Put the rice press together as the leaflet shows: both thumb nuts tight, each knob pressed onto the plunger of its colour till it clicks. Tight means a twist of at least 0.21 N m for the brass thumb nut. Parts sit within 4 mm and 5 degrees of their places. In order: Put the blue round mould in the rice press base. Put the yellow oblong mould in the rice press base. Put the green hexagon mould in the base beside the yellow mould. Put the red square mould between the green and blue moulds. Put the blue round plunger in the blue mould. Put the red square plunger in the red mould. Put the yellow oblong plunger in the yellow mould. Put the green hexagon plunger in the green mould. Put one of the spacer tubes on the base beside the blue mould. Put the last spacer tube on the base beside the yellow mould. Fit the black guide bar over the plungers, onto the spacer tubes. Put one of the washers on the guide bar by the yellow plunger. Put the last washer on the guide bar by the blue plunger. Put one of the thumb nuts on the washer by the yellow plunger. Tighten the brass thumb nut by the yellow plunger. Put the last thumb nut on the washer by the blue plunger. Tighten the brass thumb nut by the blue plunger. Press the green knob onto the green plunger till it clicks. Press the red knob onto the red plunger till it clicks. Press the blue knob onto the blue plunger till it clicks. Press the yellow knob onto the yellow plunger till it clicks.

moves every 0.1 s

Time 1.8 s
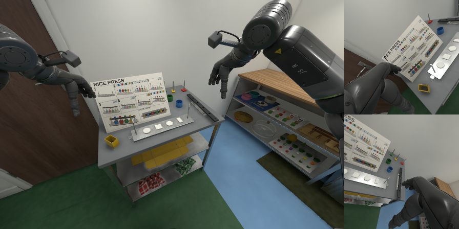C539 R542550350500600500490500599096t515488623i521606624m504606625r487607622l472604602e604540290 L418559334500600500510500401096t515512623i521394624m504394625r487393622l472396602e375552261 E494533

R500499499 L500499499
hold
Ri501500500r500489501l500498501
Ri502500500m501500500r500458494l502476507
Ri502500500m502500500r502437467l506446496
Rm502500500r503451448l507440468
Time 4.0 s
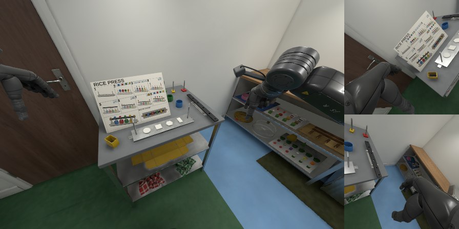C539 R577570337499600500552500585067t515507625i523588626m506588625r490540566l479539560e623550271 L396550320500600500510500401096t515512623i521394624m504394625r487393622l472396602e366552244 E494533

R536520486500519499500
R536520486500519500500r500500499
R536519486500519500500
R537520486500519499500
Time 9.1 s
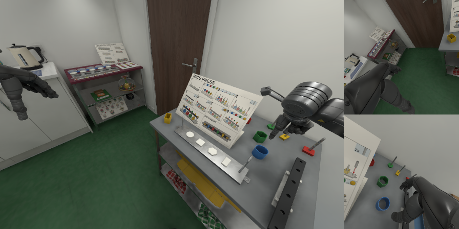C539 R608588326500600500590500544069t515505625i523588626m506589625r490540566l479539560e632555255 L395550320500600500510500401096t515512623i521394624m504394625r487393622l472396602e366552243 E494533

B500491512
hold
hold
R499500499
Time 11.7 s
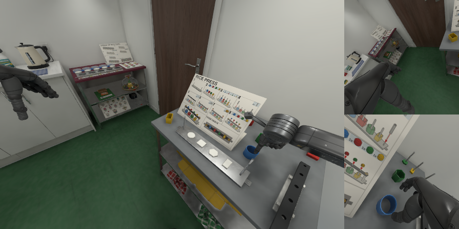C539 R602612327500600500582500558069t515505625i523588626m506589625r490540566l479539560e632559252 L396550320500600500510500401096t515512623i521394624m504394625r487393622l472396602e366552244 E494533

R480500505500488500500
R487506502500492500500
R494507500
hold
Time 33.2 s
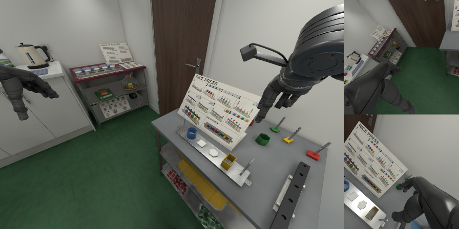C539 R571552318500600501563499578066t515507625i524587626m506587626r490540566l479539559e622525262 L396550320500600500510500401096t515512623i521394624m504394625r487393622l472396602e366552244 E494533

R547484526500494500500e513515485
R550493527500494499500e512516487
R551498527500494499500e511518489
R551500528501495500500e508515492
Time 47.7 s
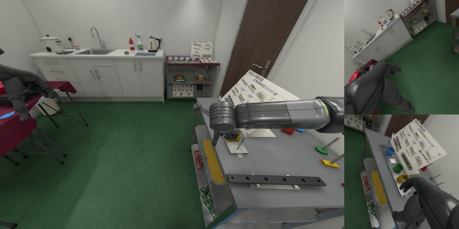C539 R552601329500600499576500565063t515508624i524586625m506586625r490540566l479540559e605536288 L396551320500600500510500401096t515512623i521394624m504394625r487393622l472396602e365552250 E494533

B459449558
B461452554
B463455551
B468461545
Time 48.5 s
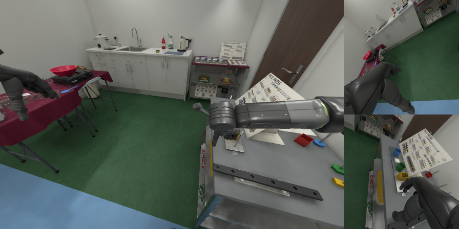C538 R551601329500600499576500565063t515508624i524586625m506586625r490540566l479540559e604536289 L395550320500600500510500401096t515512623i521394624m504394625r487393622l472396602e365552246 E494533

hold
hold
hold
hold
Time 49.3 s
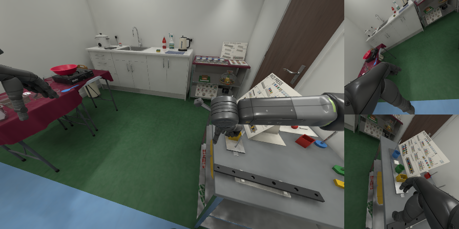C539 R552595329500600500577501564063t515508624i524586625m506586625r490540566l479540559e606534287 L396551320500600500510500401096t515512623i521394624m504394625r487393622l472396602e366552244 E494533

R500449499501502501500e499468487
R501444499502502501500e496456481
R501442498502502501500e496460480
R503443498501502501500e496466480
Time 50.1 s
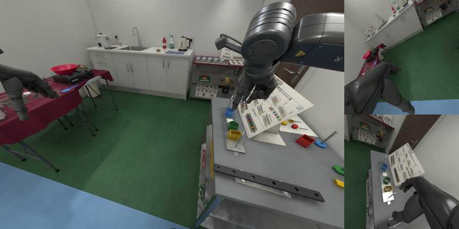C539 R560550329496600505581500559063t515508624i524586625m506586625r490540566l479540559e607512272 L396551320500600500510500401096t515512623i521394624m504394625r487393622l472396602e367552244 E494533

R550476502501502501500e526512477
R556488503501502501500e528519477
R558496504e527522478
R558499504501501500500e526526480
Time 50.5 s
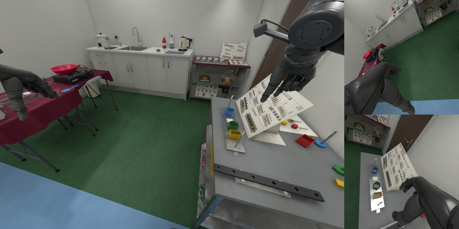C539 R583546331495600506582501557063t515508624i524586625m506586625r490540566l479540559e618519262 L396550320500600500510500401096t515512623i521394624m504394625r487393622l472396602e366552244 E494533

R556500504502501500500e522527483
R557501504501502500500
R557499504501502500500
R556499504
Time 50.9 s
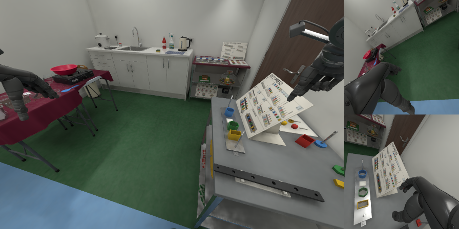C539 R606546333494600507583501556063t515508624i524586625m506586625r490540566l479540559e626529256 L396550320500600500510500401096t515512623i521394624m504394625r487393622l472396602e366552244 E494533

R556499503502501500500
R557499503
R556499503501502500500
R556500504501502500500
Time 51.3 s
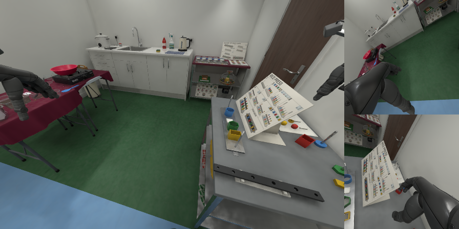C539 R630546335493599508584501554063t515508624i524586625m506586625r490540566l479540559e630536251 L396550320500600500510500401096t515512623i521394624m504394625r487393622l472396602e366552244 E494533

R555500505502501500500
R556499504502501500500
R556499504502502500500
R555498504
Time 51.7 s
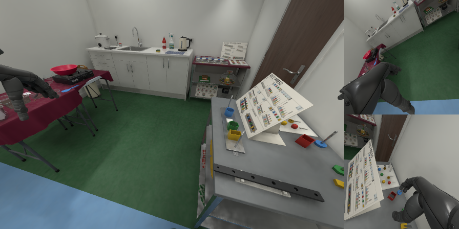C539 R654547337492599510585501553063t515508624i524586625m506586625r490540566l479540559e630538251 L396550320500600500510500401096t515512623i521394624m504394625r487393622l472396602e366552244 E494533

R555499505
R555503505501502500500
R552510505502502500500
R546522504503502500500
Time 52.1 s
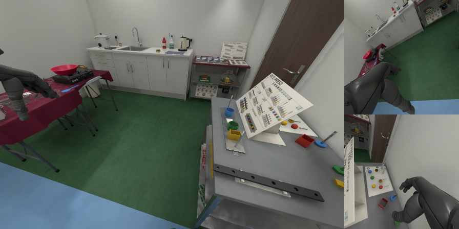C539 R677550339492599511586501551063t515508624i524586625m506586625r490540566l479540559e628535256 L396550320500600500510500401096t515512623i521394624m504394625r487393622l472396602e366552244 E494533

R538533503503503500500
R526544503503503500500
R514551502503503500500
R505555501
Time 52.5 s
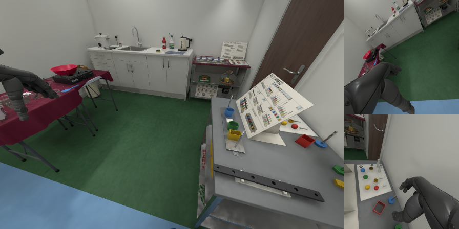C539 R687570340491599515588500548063t515508624i524586625m506586625r490540566l479540559e629541257 L396550320500600500510500401096t515512623i521394624m504394625r487393622l472396602e366552244 E494533

R500555500502502500500
R498555500502503501500
R498554500503503501500
R498551502502502501500
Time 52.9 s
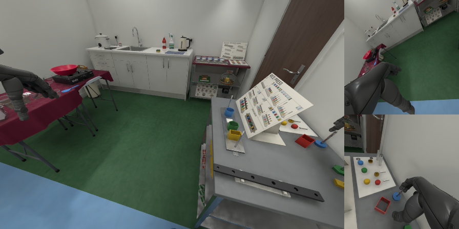C539 R687593341491598518589500545063t515508624i524586625m506586625r490540566l479540559e632550251 L396550320500600500510500401096t515512623i521394624m504394625r487393622l472396602e366552244 E494533

R497548505502502501500e501506503
R495540513e496502513
R493531519e492500522
R493525517
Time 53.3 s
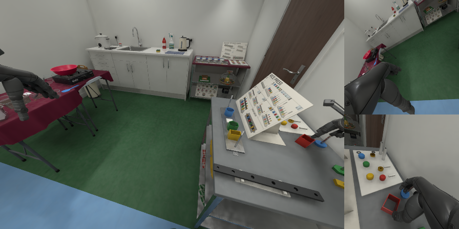C539 R685610347490598519590500544063t515508624i524586625m506586625r490540566l479540559e630552256 L396550320500600500510500401096t515512623i521394624m504394625r487393622l472396602e366552244 E494533

R495520511
R498511504
R499502501
hold
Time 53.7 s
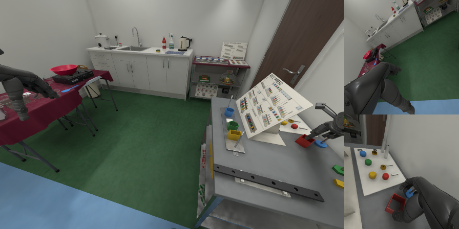C539 R684615348490598519590500544063t515508624i524586625m506586625r490540566l479540559e629553260 L396550320500600500510500401096t515512623i521394624m504394625r487393622l472396602e366552244 E494533

R499498499
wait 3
R498497499
hold
hold
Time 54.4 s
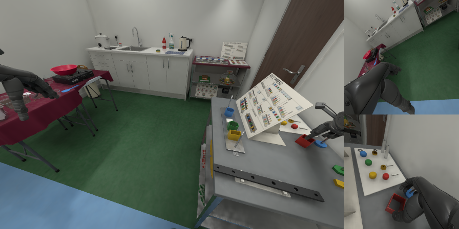C539 R684614348491598519590500544063t515508624i524586625m506586625r490540566l479540559e629553260 L396550320500600500510500401096t515512623i521394624m504394625r487393622l472396602e366552244 E494533

hold
R498508497
R497517496500501499500
R497520496
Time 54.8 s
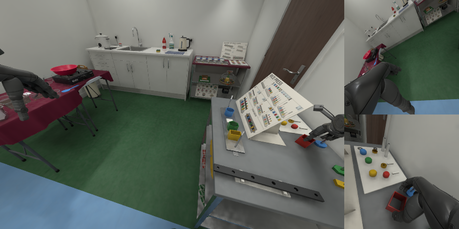C539 R683618348491598519590500543063t515508624i524586625m506586625r490540566l479540559e629554260 L396550320500600500510500401096t515512623i521394624m504394625r487393622l472396602e366552244 E494533

R498514499
R499507499
hold
hold
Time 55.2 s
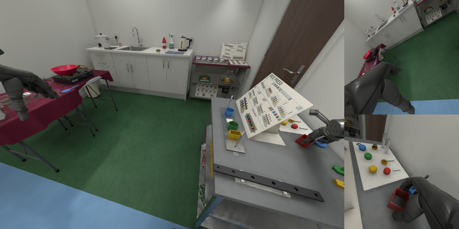C539 R683623347492598519590500543063t515508624i524586625m506586625r490540566l479540559e629555260 L396550320500600500510500401096t515512623i521394624m504394625r487393622l472396602e366552244 E494533

Rt500503500i500497500m500497500
Rt500509500i500491500m500492500
Rt501504500i500498500m500498500
Rt501516498i499493499m500493498r500500498l500500499
Rt500502500i500496500m500496500r499500500l500499500
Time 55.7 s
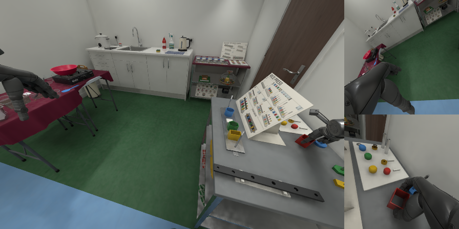C539 R683623347491598519590500543049t515516624i524580625m506581625r490540566l478540559e629555260 L396550320500600500510500401096t515512623i521394624m504394625r487393622l472396602e366552244 E494533

Rt500502500i500495500m500495500r500500501
Rt501510499i500495500m500496500r500501500l501500500
Rt502527494i499490499m500490498r500500497l501501498
R499497500t504539487i498483497m499484495
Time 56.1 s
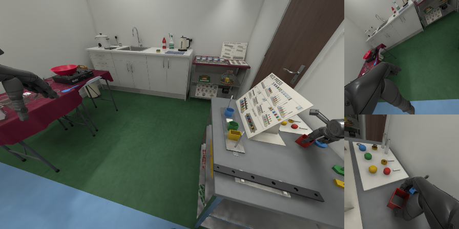C539 R683622347491598519590500543045t515518624i524578625m506578625r490540566l479539559e629555260 L396550320500600500510500401096t515512623i521394624m504394625r487393622l472396602e366552244 E494533

R499492500t503534489i498484497m499485495r500500497l501500497
R499485500t502531491i498483497m499484495r500500497l501500498
R499481499t502526493i499485497m500486496l500500498
R499480499t501521495i499488498m500489497r500500497l500500498
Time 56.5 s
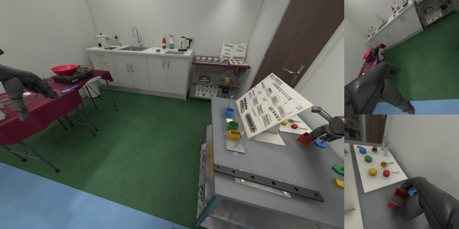C539 R683618348491598519590500543043t515520624i523578625m506578625r490540561l479540555e629554259 L396550320500600500510500401096t515512623i521394624m504394625r487393622l472396602e366552244 E494533

R500487499t501516497i500491499m500492498l500500498
Rt500512498i500493499m500494499r500501497l500501498
Rt500510498i500494499m500495499l500501498
Rt500509498i499495499m500496499r500501498l500501498
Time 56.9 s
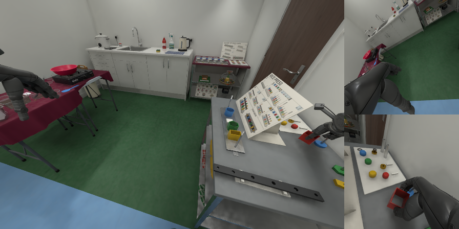C539 R683615348492598519590500543044t515518624i524578625m506578625r490541558l478540553e630553258 L396550320500600500510500401096t515512623i521394624m504394625r487393622l472396602e366552244 E494533

R499498499t501513498i499494500m500494499r500501498
R497492496501501502500t502519496i499491499m500491498l500501499
R493480491503503505500t502525494i499488498m500489497r500501499
R485469486504506508500t502524495r499502499
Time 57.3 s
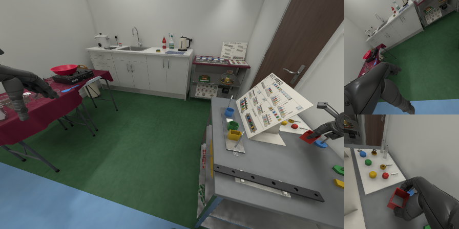C539 R682612346489597521591502541044t515519624i524578625m507578625r490542556l478542551e631553255 L396551320500600500510500401096t515512623i521394624m504394625r487393622l472396602e366552244 E494533

R477462482503509508500t502522495i499489498
R467462482499511506500t502521496m499490498
R458467484494512503500t502519496i499490499m499491498
R451474486491511501500t502518496i499491499
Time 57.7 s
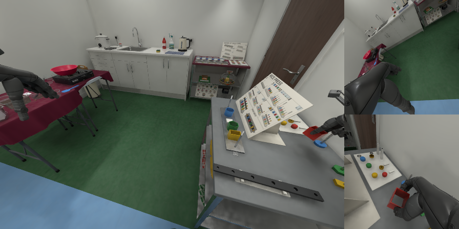C539 R672599340484596524595509529044t515519624i524577625m506578625r489543556l478542551e634554245 L396550320500600500510500401096t515512623i521394624m504394625r487393622l472396602e366552245 E494533

R448480487490510499500t502517497m500492498
R447485486490508499500i500492499
R445488487491507499500
R443491489494506499500
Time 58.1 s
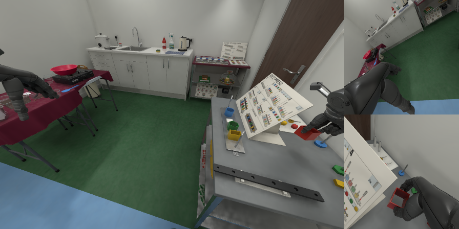C539 R648591333488599512599510513044t516519624i524578625m506578625r489543556l478542551e634552245 L396550320500600500510500401096t515512623i521394624m504394625r487393622l472396602e366552244 E494533

R443493494496504498500t501516497
R443494501498503498500
R444496511501501498500i499492499
R448499522504500498500t501517497e488484530
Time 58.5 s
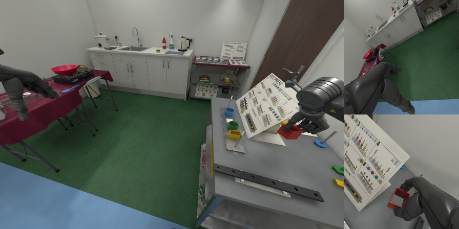C539 R625588334492599512599507508044t516519624i524578625m506578625r489543556l478542551e632549253 L396550320500600500510500401096t515512623i521394624m504394625r487393622l472396602e366552245 E494533

R456502530506499498500e485482533
R463503537506500498500
R469506542506501498500
R473509547505503498500
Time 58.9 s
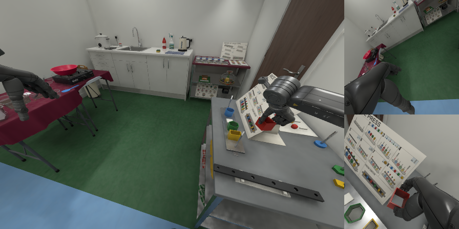C539 R609590349496598520600503508044t516519624i524578625m506578625r489543556l478542551e624543268 L396551320500600500510500401096t515512623i521394624m504394625r487393622l472396602e366552244 E494533

R478511549503506498500
R481513551502510499500
R484514550500512500500
R485513547500513500500
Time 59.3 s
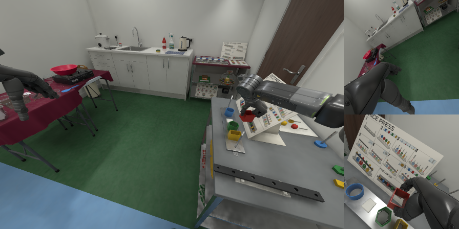C539 R601596370500598522600501495044t516519624i524578625m506578625r489543556l478542551e607542289 L396551320500600500510500401096t515512623i521394624m504394625r487393622l472396602e366552244 E494533

R486510540499512500500
R488508535499511499500
R489507529500510499500
R491505522500508500500
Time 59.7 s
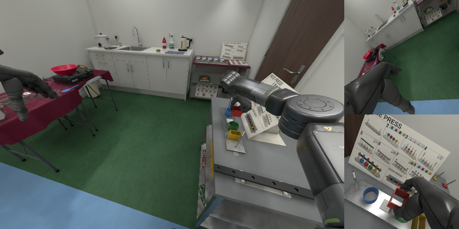C539 R595600386504598520598500479044t516519624i524578625m506578625r489543556l478542551e583548303 L396551320500600500510500401096t515512623i521394624m504394625r487393622l472396602e366552244 E494533

R495502512
hold
R502499499
hold
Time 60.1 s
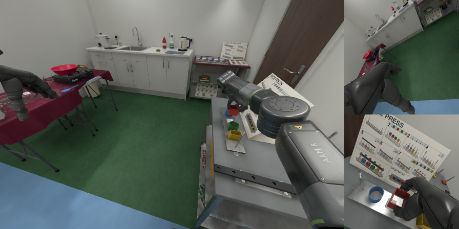C539 R594601389504598520597501475044t516519624i524578625m506578625r489543556l478542551e574550307 L396551319500600500510500401096t515512623i521394624m504394625r487393622l472396602e366552244 E494533

hold
hold
hold
R502500498
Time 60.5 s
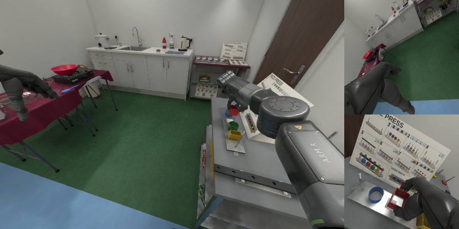C539 R594601389505598520597500475044t516519624i524578625m506578625r489543556l478542551e574550307 L396551320500600500510500401096t515512623i521394624m504394625r487393622l472396602e366552244 E494533

R502500498
hold
hold
hold
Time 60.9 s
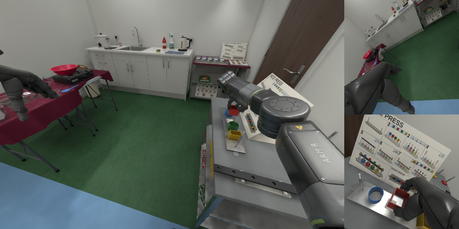C539 R594601389505598520597501475044t516519624i524578625m506578625r489543556l478542551e574551307 L396551320500600500510500401096t515512623i521394624m504394625r487393622l472396602e366552244 E494533

B500498501
B498492503
B497488505
B498491503
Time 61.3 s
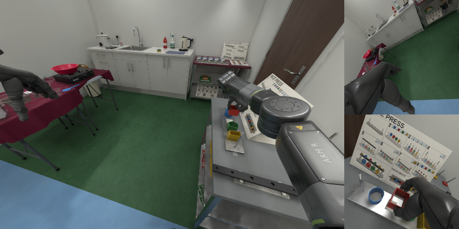C539 R594601389505598520597501475044t516519624i524578625m506578625r489543556l478542551e574551306 L396551319500600500510500401096t515512623i521394624m504394625r487393622l472396602e366552244 E494533

hold
hold
hold
hold
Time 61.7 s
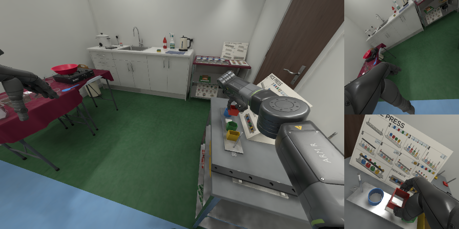C539 R594601389505598520597500475044t516519624i524578625m506578625r489543556l478542551e574551306 L396551320500600500510500401096t515512623i521394624m504394625r487393622l472396602e367552244 E494533

hold
hold
hold
hold
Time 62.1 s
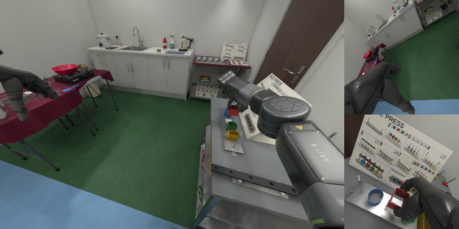C539 R594601389505598520597501475044t516519624i524578625m506578625r489543556l478542551e574551307 L396551320500600500510500401096t515512623i521394624m504394625r487393622l472396602e366552244 E494533

hold
hold
B502501499
Rt500517497 B503501499
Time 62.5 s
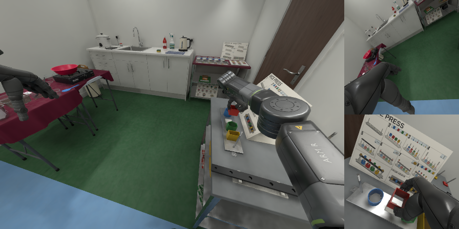C539 R594601389504598520597501475044t515519624i524578625m506578625r489543556l478542551e574551307 L396551320500600500510500401096t515512623i521394624m504394625r487393622l472396602e366552244 E494533

hold
hold
hold
hold
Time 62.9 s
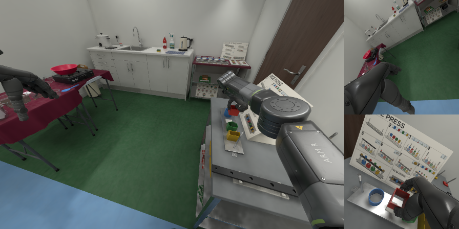C539 R594601389505598520597501475044t515519624i524578625m506578625r489543556l478542551e574550306 L396551319500600500510500401096t515512623i521394624m504394625r487393622l472396602e366552244 E494533

hold
hold
hold
hold
hold
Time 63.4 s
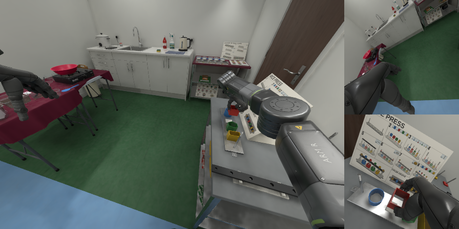C539 R594602389505598520597501475044t515519624i524578625m506578625r489543556l478542551e574551306 L396551320500600500510500401096t515512623i521394624m504394625r487393622l472396602e366552244 E494533

R501508498
R501517498
R501525498
R501526498
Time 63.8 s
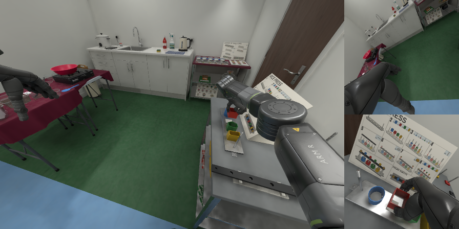C539 R594608389505598520597500475044t515519624i524578625m506578625r489543556l478542551e574554307 L396551320500600500510500401096t515512623i521394624m504394625r487393622l472396602e366552244 E494533

R500523498
R500517498
R500508498
hold
